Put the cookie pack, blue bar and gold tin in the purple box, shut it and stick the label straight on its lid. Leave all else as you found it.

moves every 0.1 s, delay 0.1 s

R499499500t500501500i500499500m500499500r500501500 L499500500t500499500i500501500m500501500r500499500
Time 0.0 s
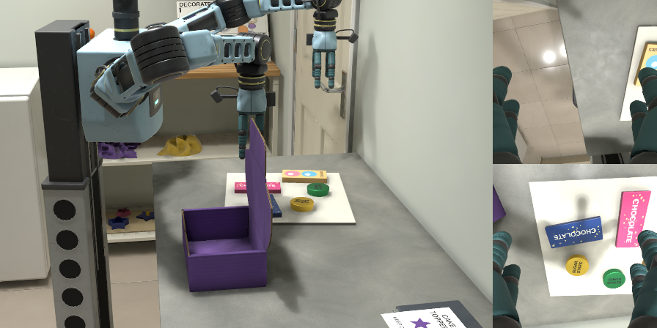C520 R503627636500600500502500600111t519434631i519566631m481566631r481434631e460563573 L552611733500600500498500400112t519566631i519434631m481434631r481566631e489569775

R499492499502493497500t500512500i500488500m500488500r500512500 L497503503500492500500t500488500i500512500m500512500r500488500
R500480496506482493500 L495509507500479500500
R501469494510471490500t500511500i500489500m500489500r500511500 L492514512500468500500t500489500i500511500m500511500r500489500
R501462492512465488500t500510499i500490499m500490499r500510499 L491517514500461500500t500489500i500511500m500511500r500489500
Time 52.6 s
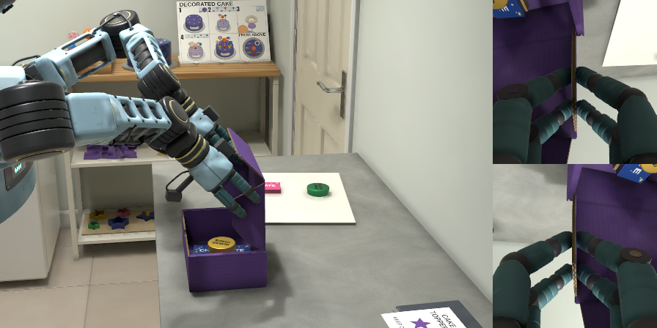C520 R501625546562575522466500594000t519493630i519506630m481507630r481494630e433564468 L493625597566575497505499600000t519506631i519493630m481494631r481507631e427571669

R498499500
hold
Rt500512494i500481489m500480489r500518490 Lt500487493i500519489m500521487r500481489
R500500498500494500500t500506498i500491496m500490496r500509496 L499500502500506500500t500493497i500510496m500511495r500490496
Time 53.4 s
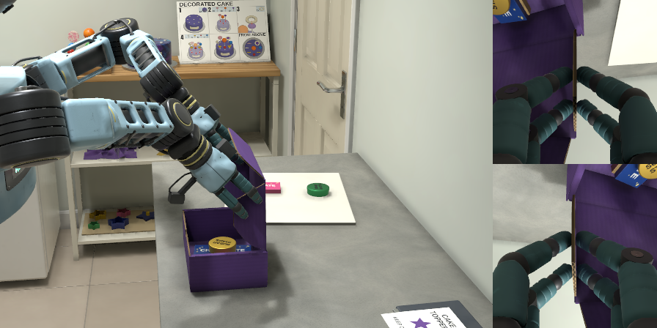C520 R501625545558576530454501589001t519491631i519509631m481509631r481491631e432566465 L493625599565576489518499598002t519509631i519491631m481492632r481509631e425574672

R504495488500469499500t500476499i500521500m500521500r500478499 L500496512501532499500t500525499i500479500m500477499r500522500
R502491485500471499500t500475498m500518500r500481500 L498491514501530499500t500525498i500482500m500480499r500518500
R499485482500474499500t500486499r500488500 L495485517500526500500t500514499m500487500
R497480479500476498500t500498500 L492480519501523499500t500502500i500495500m500495500
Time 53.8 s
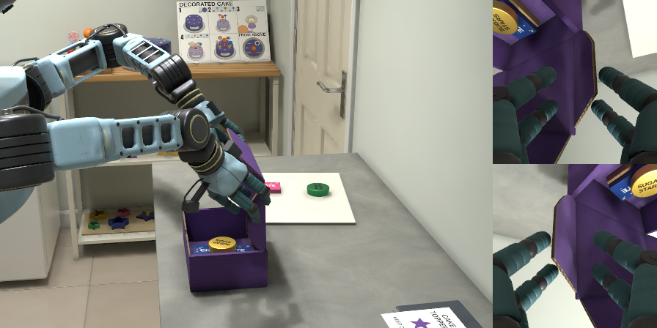C520 R502624541546576546428501570043t519467630i519526631m481527631r481473631e428571458 L493624602557576469549498587043t519533630i519473631m481473631r481527631e417579680

R497477477499477497500t500504501i500502500 L491477521502522497500t500496501
R502479476497474493500t500504501 L496479525505525494500e479505512
R510485475495470487500 L503484527508530489500e482505510
R518490475494466483500 L511490529510535485500
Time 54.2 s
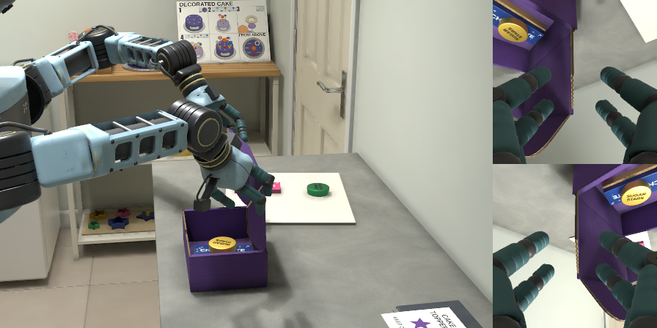C520 R502617535536575555413506549044t519469631i519530631m481530631r481471631e425576454 L491617609551575458569494572044t519531631i519470631m481470631r481530631e409581685

R523494475494463480500 L515494530511537483500
R526499479494462479500 L519498527512538482500
R526504486493461479500 L521504522512538481500
R522510497493461478500 L521510509512539481500
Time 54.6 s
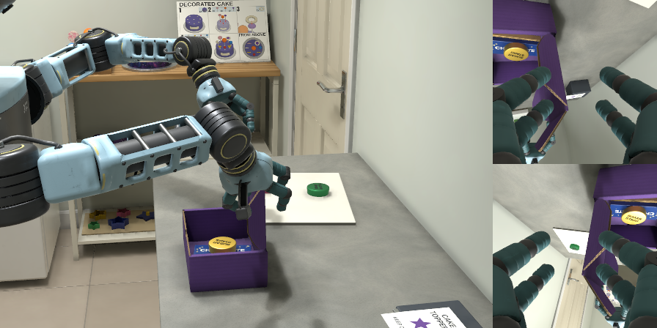C520 R509615528527572563404526512043t519470631i519530631m481530631r481471631e427580454 L496615617544573447588474539044t519530631i519470631m481470631r481530631e406583687

R516516509493461478500e526510523 L518517496512539481500
R510520518494462478500 L514520485513539481500
R506522524494462478500 L512521479512538481500
R502518521495469482500 L508517481510531484500
